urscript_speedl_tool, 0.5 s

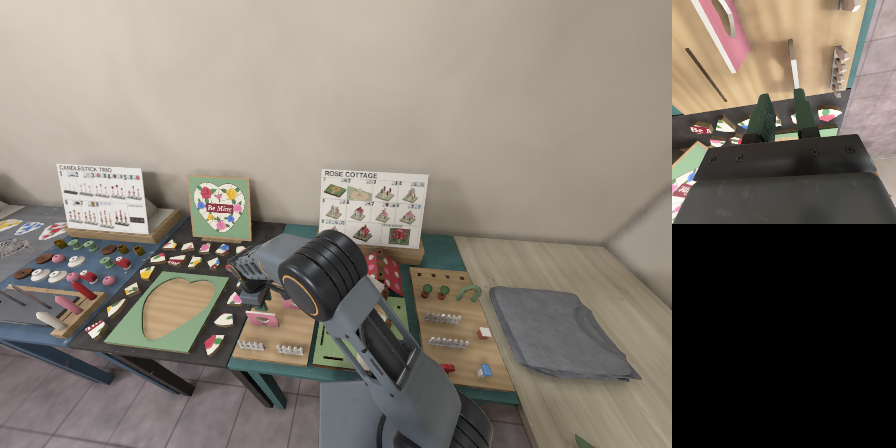R -228 647 365, 0 100 -1, -12 -1 -99, 26. Base. Camera 766, 0 66 75, 100 0 0

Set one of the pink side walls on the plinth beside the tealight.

speedl(in_tool([-0.013, -0.001, 0.003, 0.00, 0.00, 0.00]), a=5)
rq_move(185)
set_base([0.000, 0.000, 0.000])
